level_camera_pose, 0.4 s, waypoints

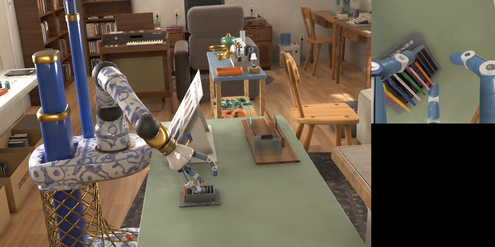R 22 657 1368, 66 75 2, 39 -32 -86, 59, tips 0 -39 147, 31 18 146, -33 20 147. Base. Camera 721, -2 32 95, 100 6 0
R505664592566575502539468414059t500500500i500500500m500500500 B500500500

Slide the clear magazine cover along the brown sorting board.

R505664592566575502539468414088t500486499i514508500m488506499
